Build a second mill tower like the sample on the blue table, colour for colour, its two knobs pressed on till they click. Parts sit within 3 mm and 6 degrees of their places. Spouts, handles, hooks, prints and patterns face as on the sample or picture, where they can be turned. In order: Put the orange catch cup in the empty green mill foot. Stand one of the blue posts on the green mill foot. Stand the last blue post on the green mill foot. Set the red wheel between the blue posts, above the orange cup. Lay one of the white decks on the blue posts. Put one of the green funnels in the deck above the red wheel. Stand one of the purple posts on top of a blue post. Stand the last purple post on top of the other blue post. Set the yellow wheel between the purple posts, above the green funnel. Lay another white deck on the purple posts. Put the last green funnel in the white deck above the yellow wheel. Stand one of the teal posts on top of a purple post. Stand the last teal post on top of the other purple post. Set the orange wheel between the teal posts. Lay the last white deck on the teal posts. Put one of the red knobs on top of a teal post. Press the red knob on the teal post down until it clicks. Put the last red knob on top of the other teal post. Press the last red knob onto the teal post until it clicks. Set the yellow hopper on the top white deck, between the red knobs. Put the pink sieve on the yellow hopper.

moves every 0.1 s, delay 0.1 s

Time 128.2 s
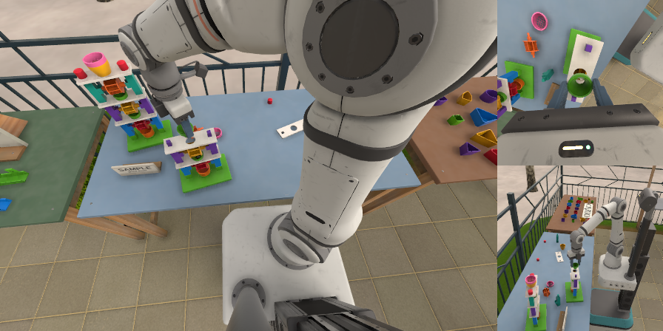C562 R455611335499600501562501421045e522517280

R500514500
R499517500
R500516500
R500514499
R500511500
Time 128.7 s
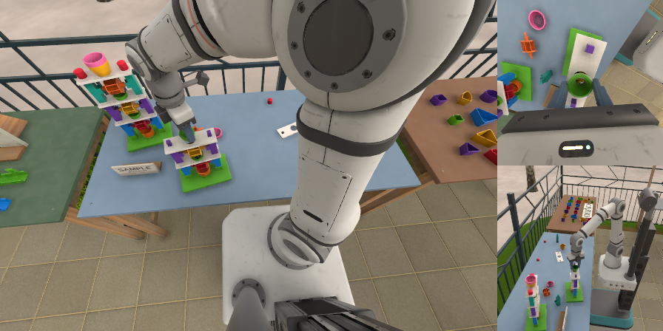C562 R455617335499600501562501421045e520518281

R500510500
R500509500
R500506500
hold
hold
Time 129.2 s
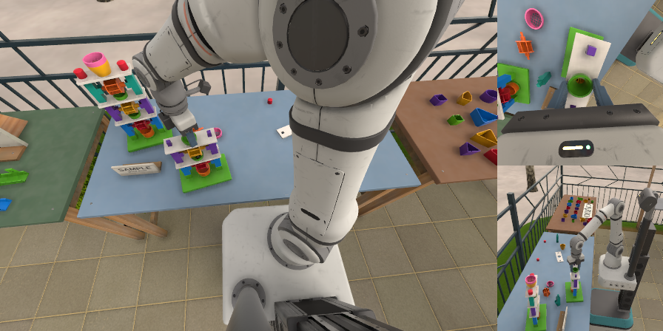C562 R455622335499600501562501421045e518518283

R500499500500500500513
hold
hold
R500500500
hold
hold
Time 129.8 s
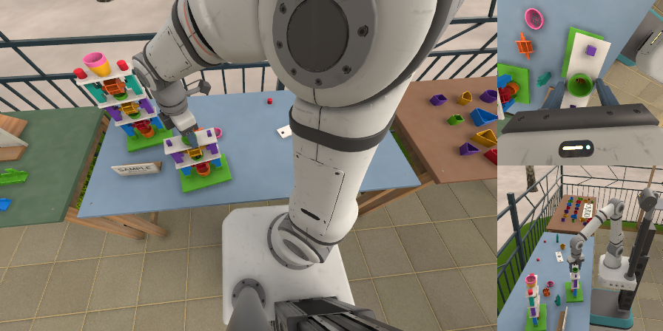C562 R455622335499600501562501421058e518518283

R500499500
R500492500
R498484502500500500484
R489476507
R478473513500499500500
R467480520500498500500
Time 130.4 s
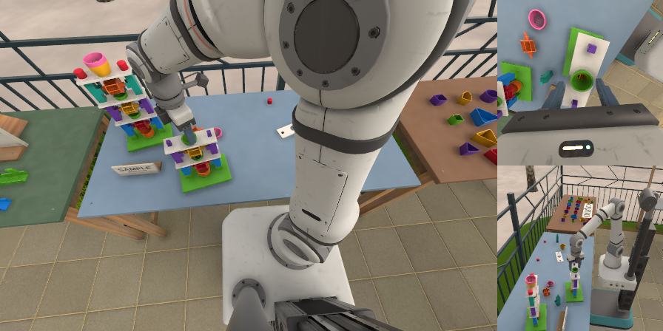C562 R453616337499600501562501421054e518518282

R460492524500498500500
R457508525500498500500
R459521524500498500500
R464531522500498500500
R469538519500498501500
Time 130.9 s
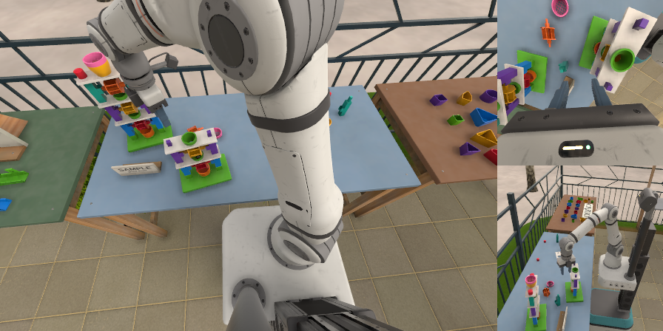C562 R434614348500600501564501424042e503525294

R474543515500498501500
R479546512500498501500
R486544509
R492539506501499500500
R496528502
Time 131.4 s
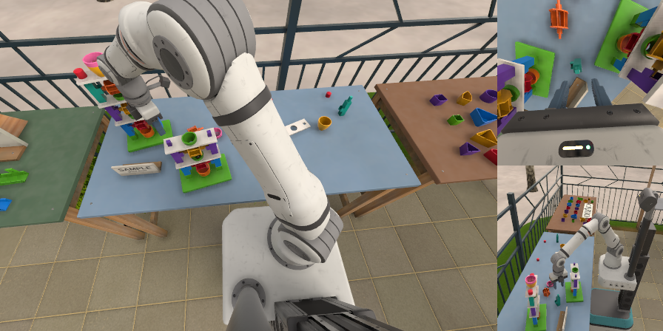C562 R421636355499600500567500426042e488537305

R498518500
R500508500
hold
hold
hold
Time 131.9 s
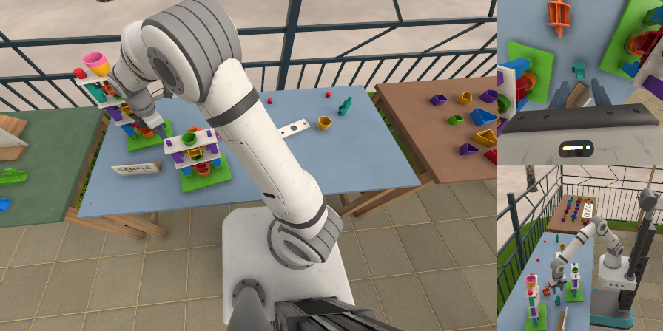C562 R420645356499600501567501426042e484540307

R500507500499499500500
R500516500
R500525500
R500528500500500501500
R500530499
R500529500
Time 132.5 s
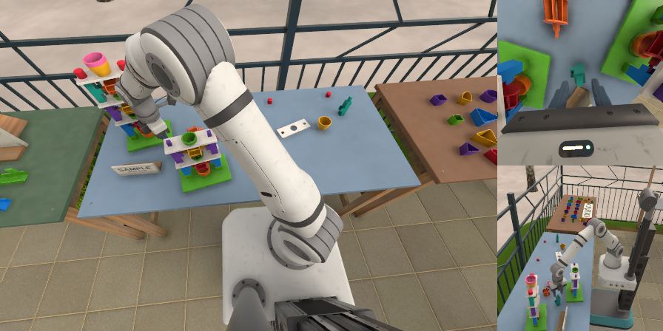C562 R420654356499600500568501427042e481543310

R500525500
R500520500500500500472
R500512500
R500505500
R500501500
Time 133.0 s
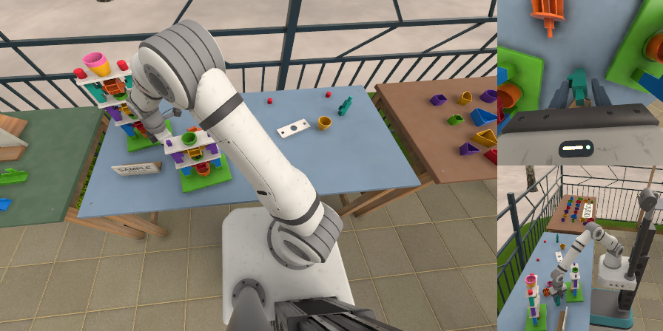C562 R420666356499600500568501427039e477549313

hold
hold
hold
hold
R500491500
R500482500500501500500
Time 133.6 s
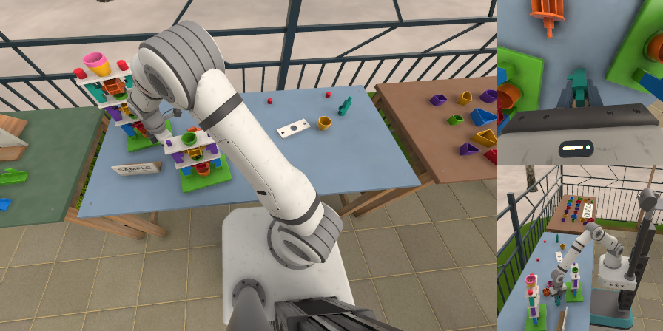C562 R420666356499600500568501427023e477549313

R501472499500506500500
R501467499500512500500
R501468498500516500500
R502471498500519500500
R502474498500519499500
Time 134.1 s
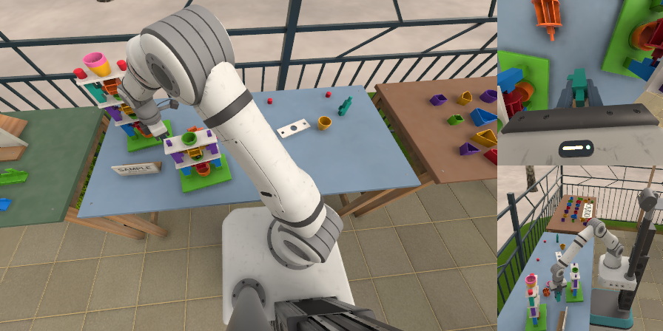C562 R420653356498600500556501417023e482543309

R502475497500519499500
R502476496500519500500
R503476496500520500500
R504475496500520500500
R504475496500519500500
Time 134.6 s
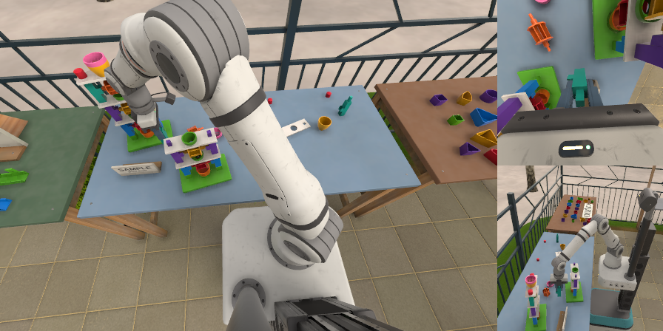C562 R421640354499600500524501403023e487537305

R504475495500519500500
R504476495499519500500
R504476494499519500500
R505476494500519500500
R505476493500519500500
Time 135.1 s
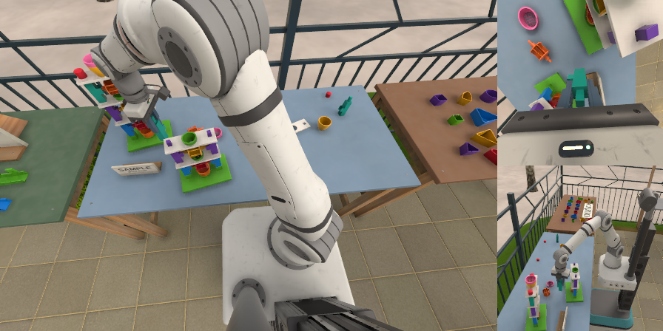C562 R423627352499600500489500401023e493532301

R505477493500519500500
R506477493500519499500
R506477493500519500500
R507477492500520500500
R507477491499520500500
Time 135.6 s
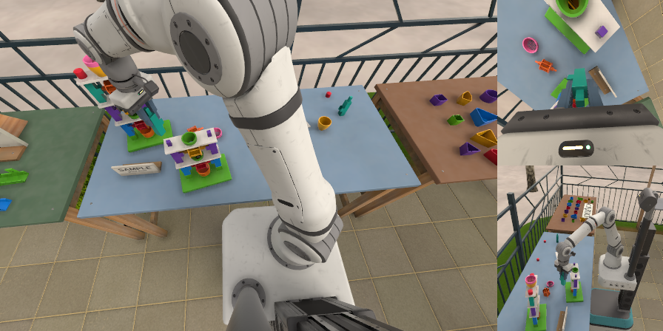C562 R426615348499600501456500410023e498528296

R508478490499519500500
R508479490500519500500
R509479490500519500500
R509479489500519499500
R509480488500519499500
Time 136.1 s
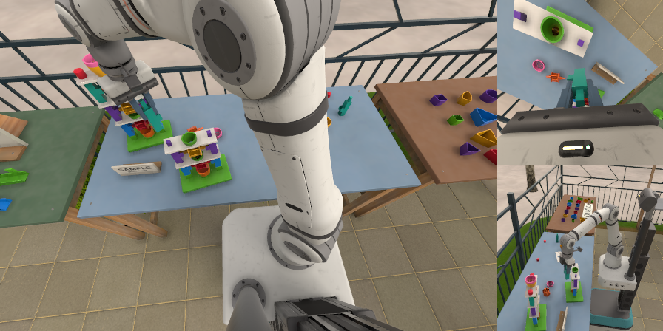C562 R430603343499600500427499432023e505524290

R510481487500519500500
R512483485500519500500
R513485484499518500500
R514491482499514500500
R514499482500509500500
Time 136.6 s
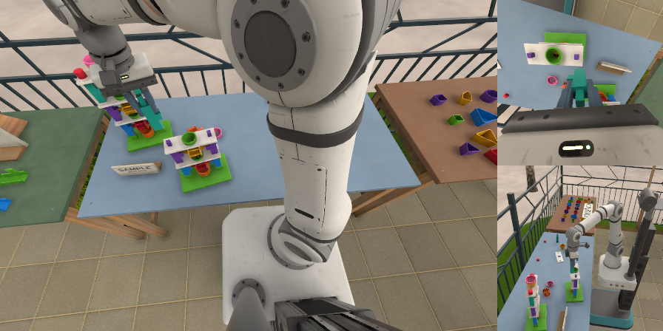C562 R436594336499600500408499460023e512520284

R511506487500504500500
R505511494
R501509499
hold
hold
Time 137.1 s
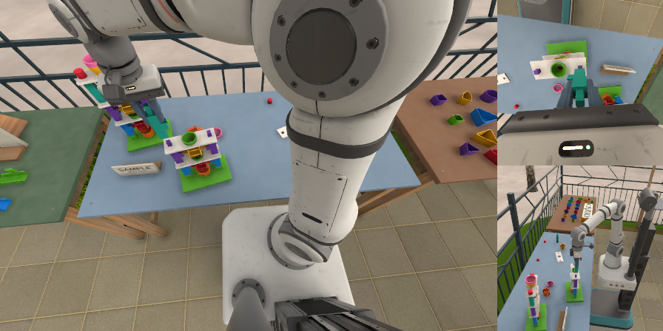C562 R441597331499600500405499468023e517518280

hold
R500505500501501500500
R500511500
R500514499501500500500
R500514500
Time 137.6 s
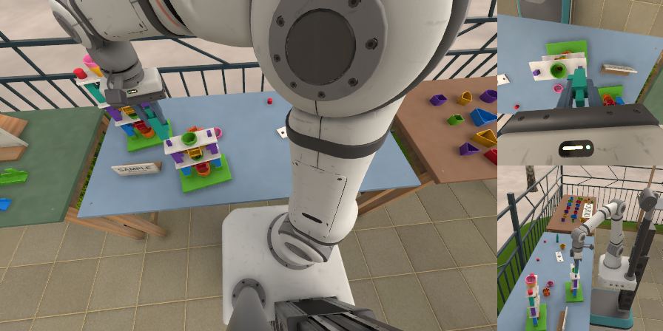C562 R441599331499600501405499469023e517518281

R500512500
R500510500
R500509500
R500508500
hold
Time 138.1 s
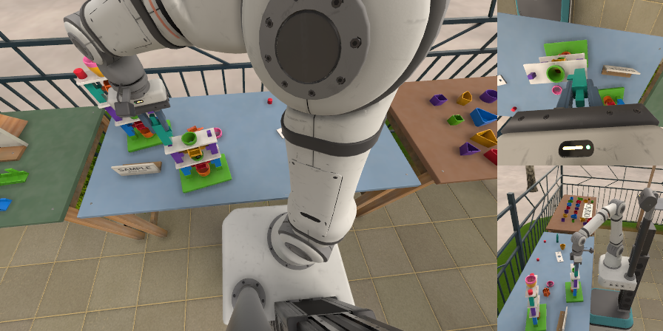C562 R441605331499600501405499469023e515519281

R500504500
hold
hold
R501507500
R501510500
R500512500
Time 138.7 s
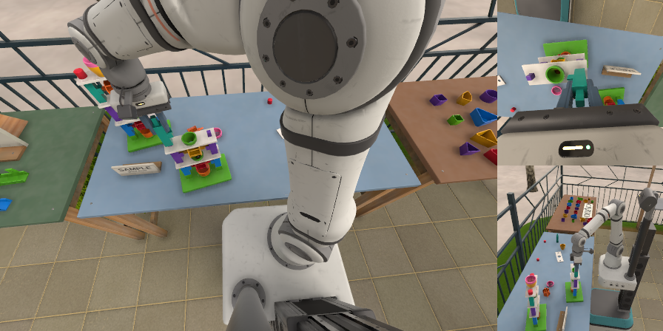C562 R441606331499600502405499469023e515519282

R500511500
R500509500
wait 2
R500504500
R500501500500500500513
hold
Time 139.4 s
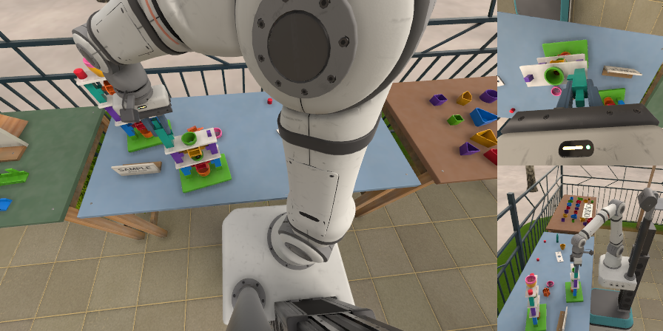C562 R440608331499600502405499469023e514519282

hold
hold
R500498500
R500491500
R500483500
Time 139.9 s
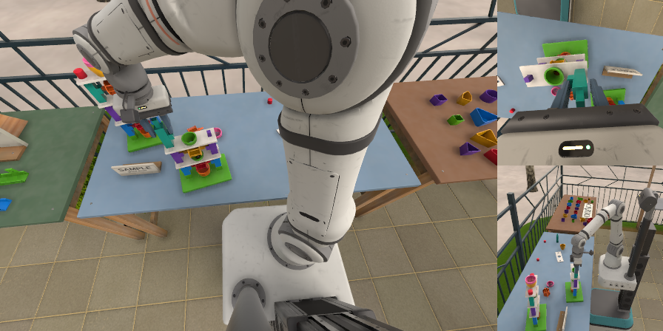C562 R441608331499600502405499469036e515519282

R501476500
R501473500
R503470501
R507469504500500499506
R521472511
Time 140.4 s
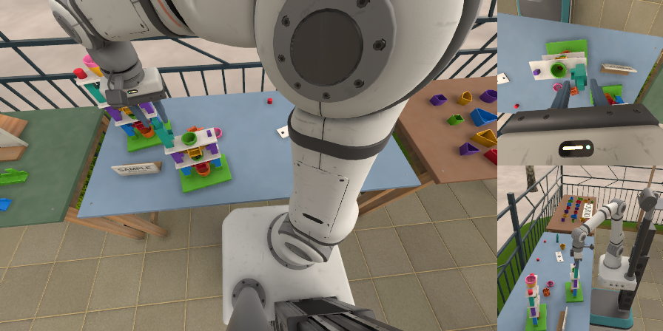C562 R441596331499600502405499469036e518518280

R535477518500501500500
R545485522
R549492524
R550499525
R551502526500501499500
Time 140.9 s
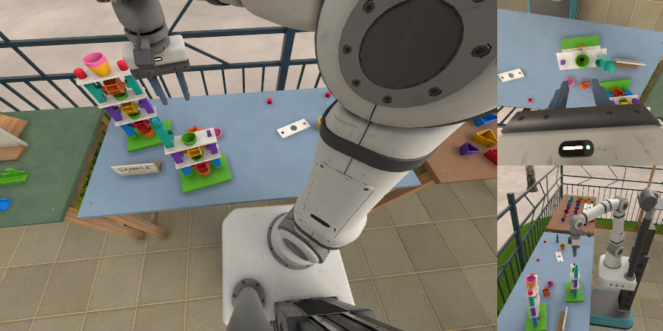C562 R459586340499600502405499469042e527516276

R551504526
R550505526
R550507525500501500500
R550509525
R550510525500501499500
